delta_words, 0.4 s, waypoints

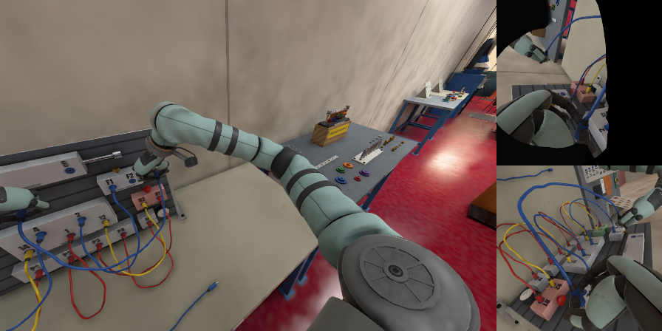R -247 308 373, -11 86 50, -85 18 -50, 2, tips 14 28 90, 15 47 92, 6 38 53. L -443 298 218, -48 84 25, -68 -17 -72, 2, tips 16 -28 91, 17 -48 92, 6 -38 53. Base. Head -38 31. Camera 637, 3 57 82, 100 -5 0

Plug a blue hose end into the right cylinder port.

R left 67 down 21 near 10 tipnear 1 ccw 8 close 2t503519489i504481486m500500499 L left 14 away 13 tipaway 1 cw 5 tipleft 1 close 1t501491496i500509495m500500499 B500500500
